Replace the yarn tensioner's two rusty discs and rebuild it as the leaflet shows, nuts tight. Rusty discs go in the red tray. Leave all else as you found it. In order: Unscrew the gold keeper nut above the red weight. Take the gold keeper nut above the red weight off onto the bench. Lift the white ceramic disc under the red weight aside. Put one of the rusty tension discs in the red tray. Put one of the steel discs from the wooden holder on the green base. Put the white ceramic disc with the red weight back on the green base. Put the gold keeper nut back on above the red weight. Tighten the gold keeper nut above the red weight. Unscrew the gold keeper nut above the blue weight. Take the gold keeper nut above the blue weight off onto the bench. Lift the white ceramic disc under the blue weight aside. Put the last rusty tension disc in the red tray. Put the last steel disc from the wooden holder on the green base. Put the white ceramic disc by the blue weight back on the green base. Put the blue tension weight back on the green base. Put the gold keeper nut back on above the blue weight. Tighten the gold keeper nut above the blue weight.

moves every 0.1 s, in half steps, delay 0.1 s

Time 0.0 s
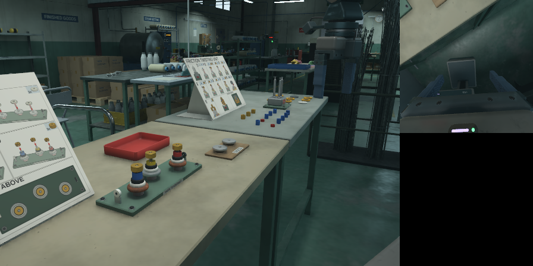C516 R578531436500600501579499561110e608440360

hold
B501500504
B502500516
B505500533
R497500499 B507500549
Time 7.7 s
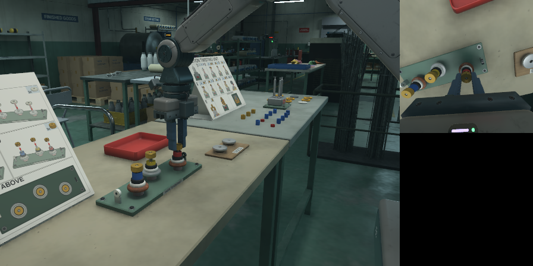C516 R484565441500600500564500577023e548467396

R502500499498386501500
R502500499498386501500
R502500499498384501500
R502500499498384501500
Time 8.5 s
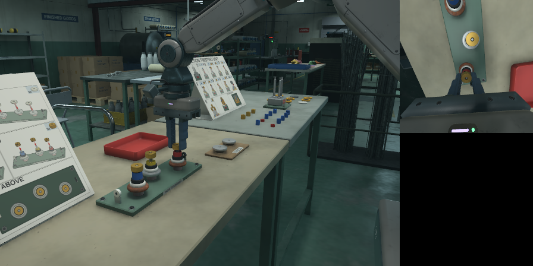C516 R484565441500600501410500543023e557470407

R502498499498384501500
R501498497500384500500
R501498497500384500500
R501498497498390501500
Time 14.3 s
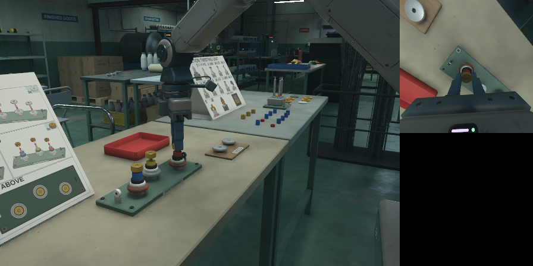C516 R485565441500600500541500409023e538468383

R500500500498384501500
R500500500498386501500
R501500497498386501500
R501500497498384501500
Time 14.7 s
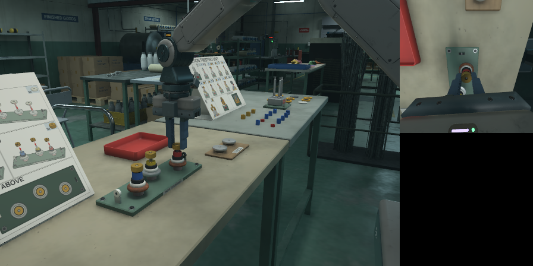C516 R484565441500600500596500471023e543467388

R501500497498384501500
R501500497498384501500
R501500497498384501500
R502500499498386501500
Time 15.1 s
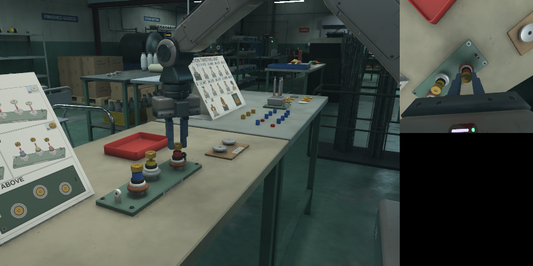C516 R484565441500600500585500553023e547467393

R502500499498386501500
R502500499498384501500
R502500499498384501500
R502500499498384501500
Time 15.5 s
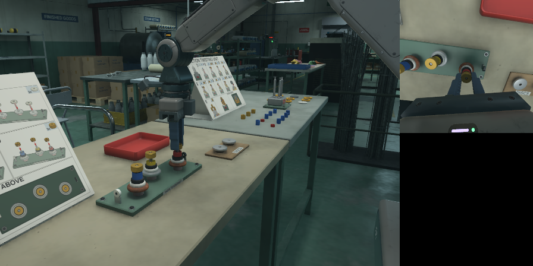C516 R484565441500600501526499596023e551467399

R502500499498384501500
R502500499498386501500
R502500499498386501500
R502500499498384501500
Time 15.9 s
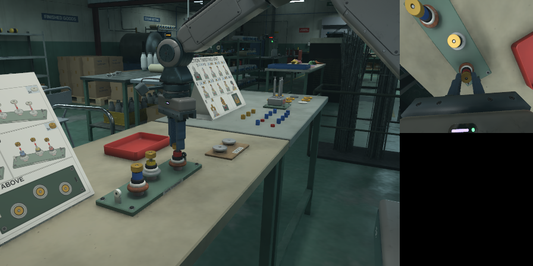C516 R484565441500600501444499583023e555468404

R502500499498384501500
R502500499498384501500
R502500499500386500500
R500500500500386500500
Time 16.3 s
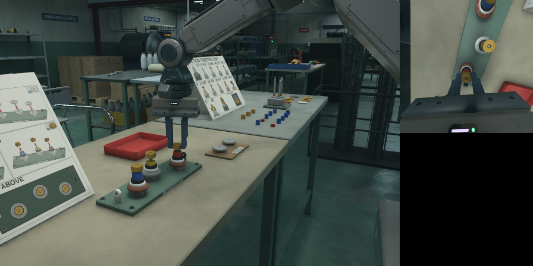C516 R484565441500600500400500502023e559471410

R500500500498384501500
R500500500498390501500
R500498500498420501500
R500498500498456501510
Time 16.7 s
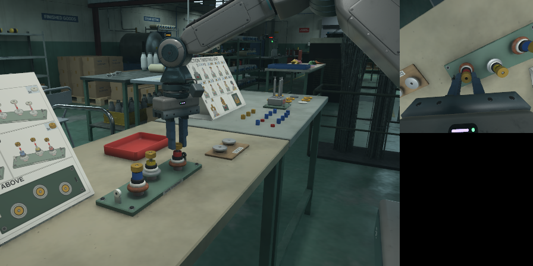C516 R485565441500600500431501427023e562474416

R499498498500482500508
hold
hold
R500502500498500501500
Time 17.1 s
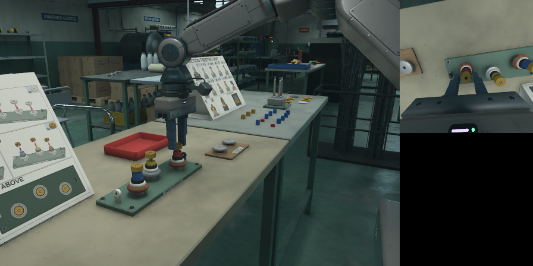C516 R484565441500600501448501415031e563475417

hold
hold
hold
hold
R501500502500548500500e498494495
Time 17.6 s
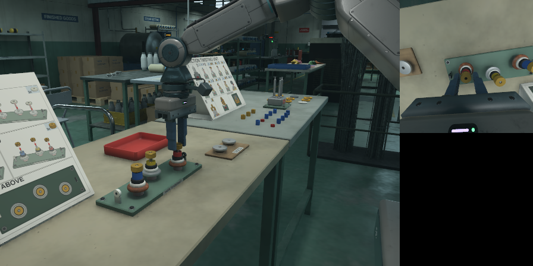C516 R484565441500600500448500415031e563475417

R500500500502596499500
R500498500502614499500
R499500498500614500500
R502500499500616500500
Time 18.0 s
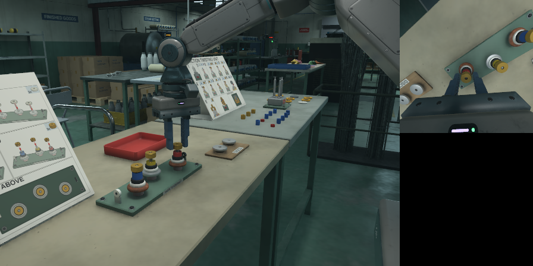C516 R484565441500600500416500446031e561473414

R502500499499616498500
R500498500499614498500
R498500501501614497500
R500500500501616497500
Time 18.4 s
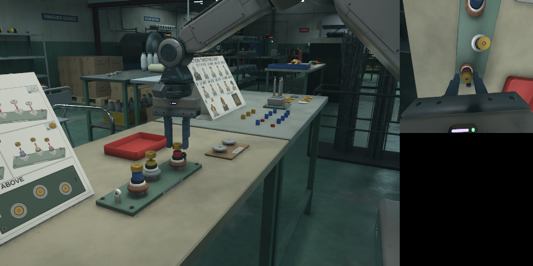C516 R485565441500600500407500537031e557470408

R500500500500616500500
R501500502500616500500
R501500502501614497500
R499500498501614497500
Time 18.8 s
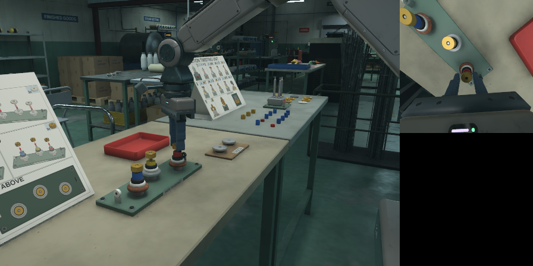C516 R485565441500600500467500595031e553468402

R499500498500616500500
R500500500500616500500
R503500501499614498500e486498480
R500500500501614497500
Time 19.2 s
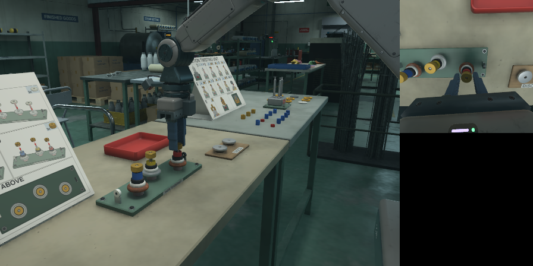C516 R484565441500600500550500587031e549467396

R501500502502616499500
R500500500500616500500
R502500499500616500500
R500500500499614498500
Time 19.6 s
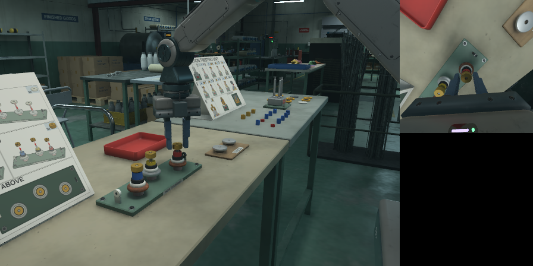C516 R484565441500600500598500520031e545467391

R500500500499614498500
R500500500502616499500
R500500500502616499500
R500500500500614500500
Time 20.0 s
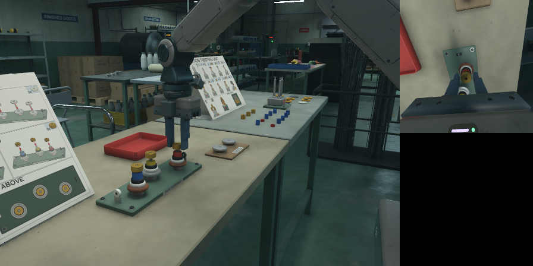C516 R485565441500600500579500439031e540468385

R501500502500614500500
R501500502501616497500
R500500500501616497500
R500500500500614500500
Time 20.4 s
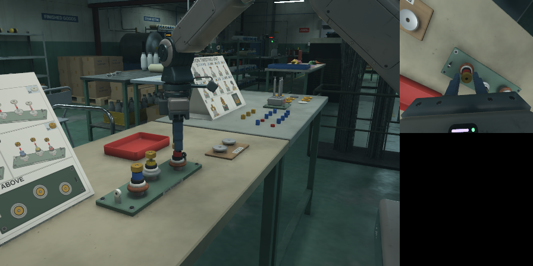C516 R485565441500600500506500400031e536469380

R500500500500608500500
R500500500500580500500
R500500500502546499468
hold
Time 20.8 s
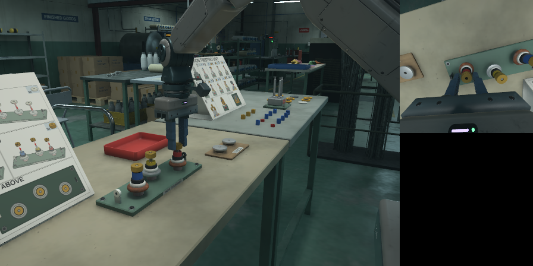C516 R484565441500600500437500423031e531472375

R501500502500504500500
hold
hold
hold
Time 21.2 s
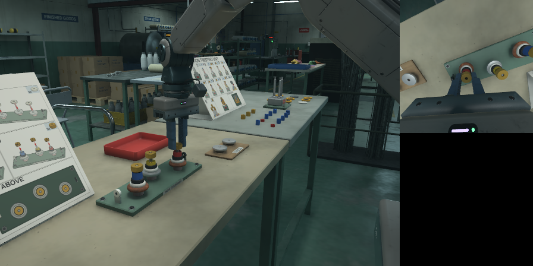C516 R484565441500600500431500428023e531472375

R500500500500452500500
R500500500500406500500
R500500500500386500500
R500500500500384500500
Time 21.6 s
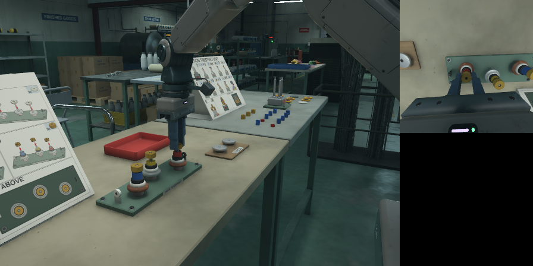C516 R484565441500600500468500405023e533471377

R500500500498384501500e528488531
R500500500498386501500
R502500499498386501500
R502500499498384501500
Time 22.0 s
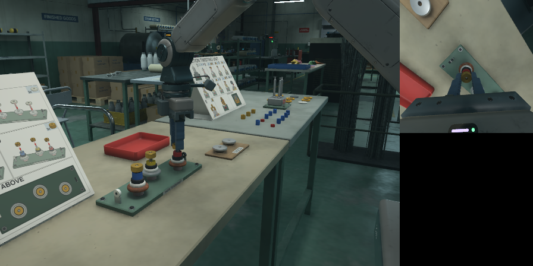C516 R484565441500600500550500414023e538468383

R502500499498384501500
R502500499498384501500
R502500499498386501500
R502500499498386501500
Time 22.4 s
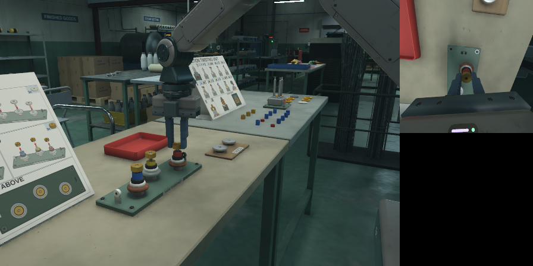C516 R484565441500600500598500482023e542467388

R502500499498384501500
R502500499498384501500
R502500499498384501500
R502500499498384501500
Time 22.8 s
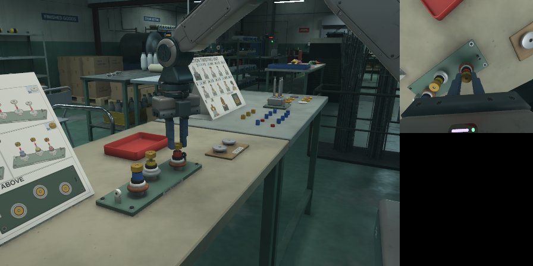C516 R484565441500600501585499553023e547467393

R502500499498386501500
R502500499498386501500
R501500497498384501500
R501500497498384501500
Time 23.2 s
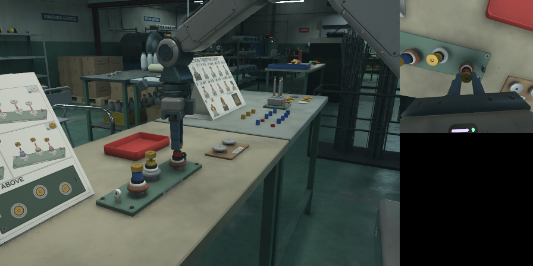C516 R484565441500600501505499600023e551467398

R502500499498384501500
R502500499498384501500
R502500499498386501500
R502500499498386501500
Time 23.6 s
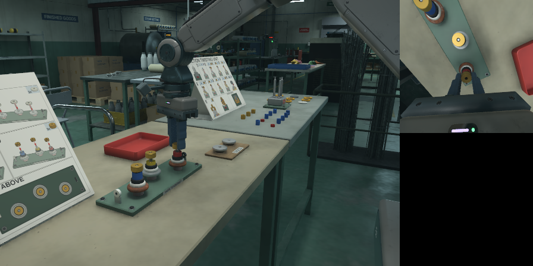C516 R484565441500600501436499577023e555468404

R501500497498384501500e522514534
R501498497498384501500
R501498497498384501500
R501498497500386500500
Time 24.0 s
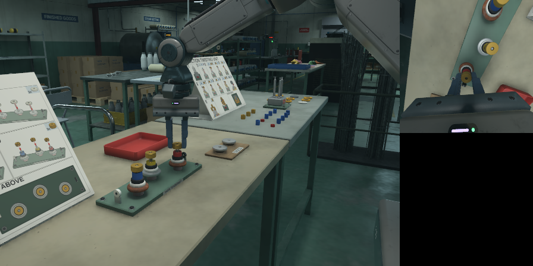C516 R484565441500600500400500491023e559471410

R501498497500386500500
R501498497498390501500
R500500500498420501500
R500500500498456501500
